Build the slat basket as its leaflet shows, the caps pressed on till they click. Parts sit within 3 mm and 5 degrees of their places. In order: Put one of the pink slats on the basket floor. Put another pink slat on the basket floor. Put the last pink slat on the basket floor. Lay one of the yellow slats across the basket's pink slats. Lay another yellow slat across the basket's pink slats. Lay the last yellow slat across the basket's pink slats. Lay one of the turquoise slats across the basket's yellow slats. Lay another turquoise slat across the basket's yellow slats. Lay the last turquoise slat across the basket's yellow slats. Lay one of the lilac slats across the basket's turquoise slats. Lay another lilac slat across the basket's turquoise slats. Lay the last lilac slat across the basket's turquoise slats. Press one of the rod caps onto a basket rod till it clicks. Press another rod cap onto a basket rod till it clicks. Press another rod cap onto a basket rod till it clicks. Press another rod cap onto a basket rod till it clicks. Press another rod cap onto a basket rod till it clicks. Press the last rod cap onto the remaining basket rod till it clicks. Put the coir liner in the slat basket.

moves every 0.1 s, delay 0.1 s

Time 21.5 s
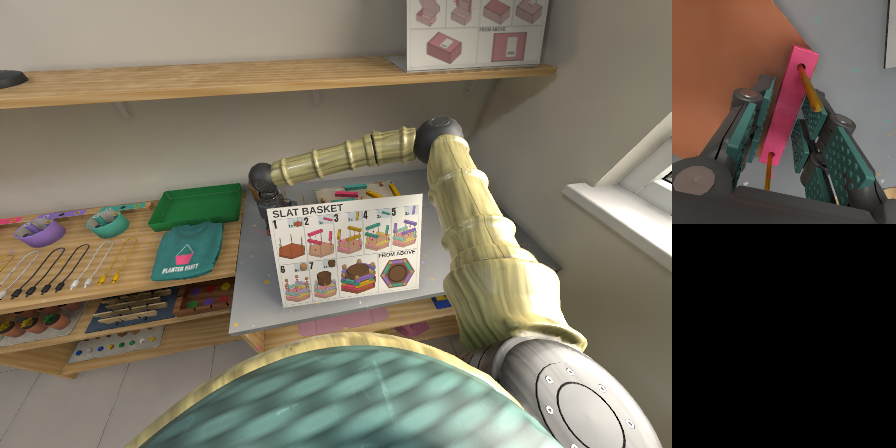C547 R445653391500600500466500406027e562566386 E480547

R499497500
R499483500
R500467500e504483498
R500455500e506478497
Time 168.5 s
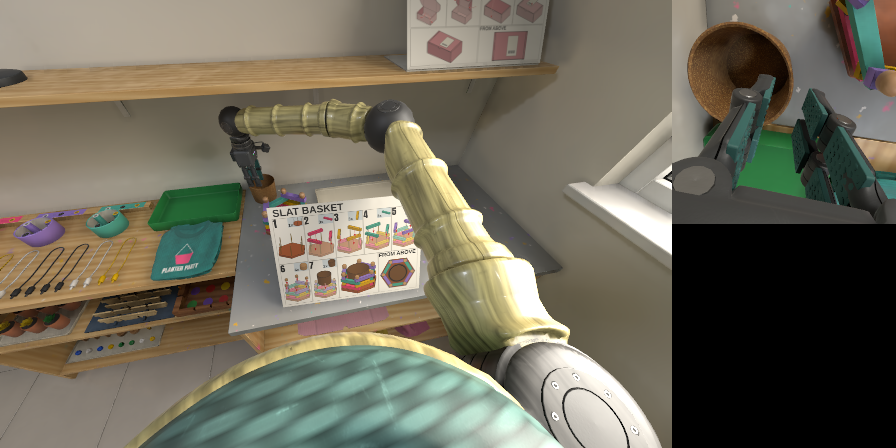C547 R419628435500600509503509400028e530558384 E480547

R500533501e497518502
R500526502e498513501
R500515500e498510501
R500506500e500503500
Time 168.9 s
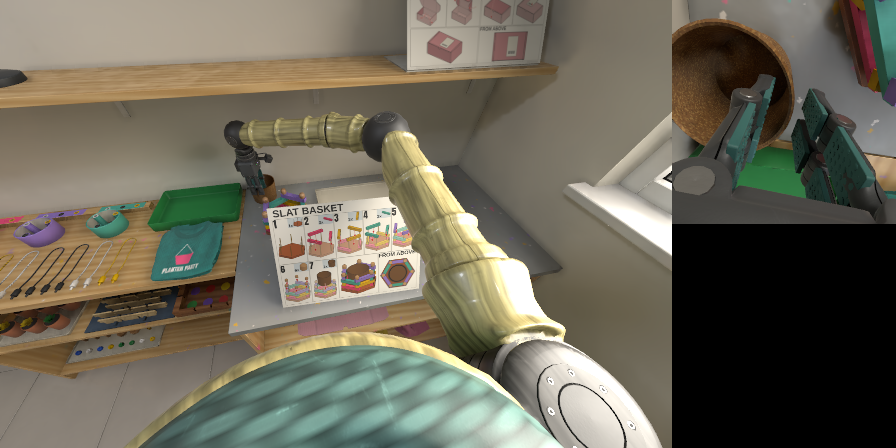C547 R419641435500600509503509400028e529564385 E480547

Re500500500
hold
R499500499500500500481
hold
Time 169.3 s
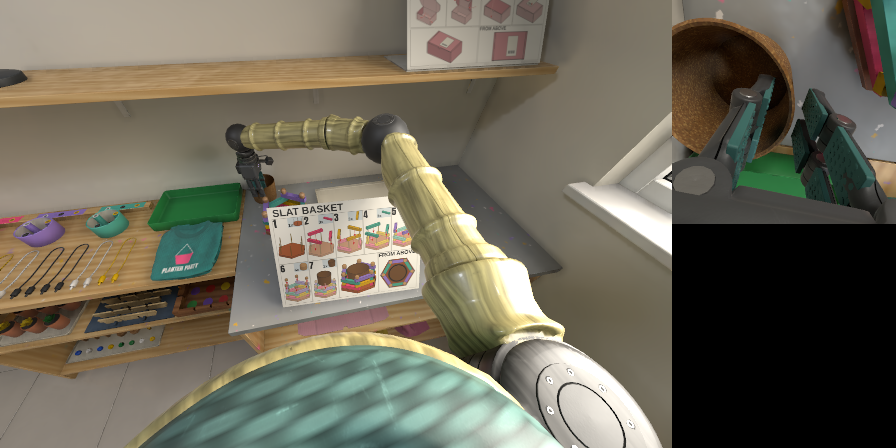C547 R419642436500600509503509400028e529564385 E480547

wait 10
R500499500
hold
hold
hold
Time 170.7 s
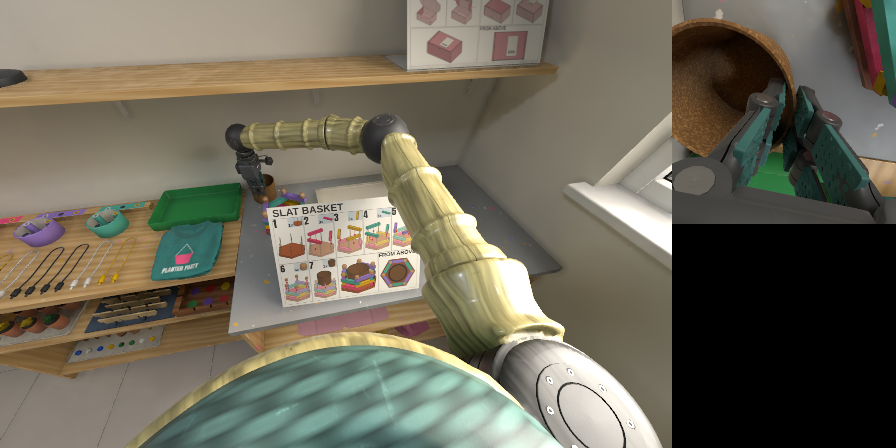C547 R419642435500600509503509400011e529564385 E480547

R500488497500499500500
R500478494500496500500
R502474486502490500500e513485500
R504477479502484500500e518487501
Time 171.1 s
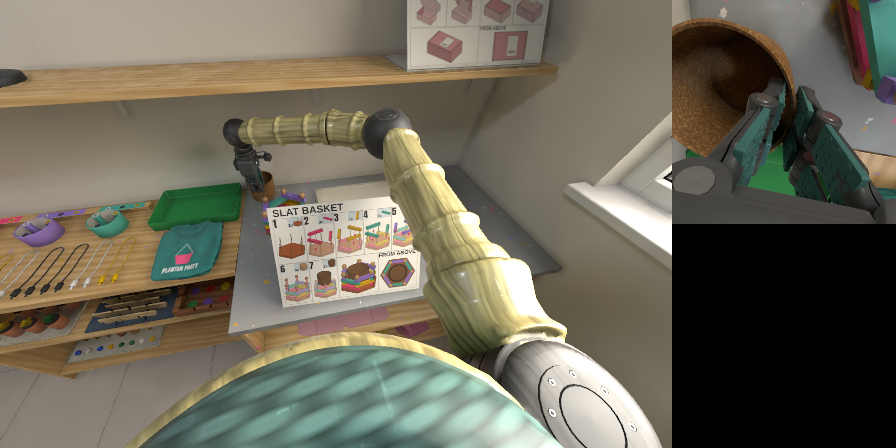C547 R419634433499600510510510401011e531559385 E480547

R505482474502482500500e520488501
R504485472502481500500e519487500
R502488470502481500500e515490500
R501489471502481499500e512493500
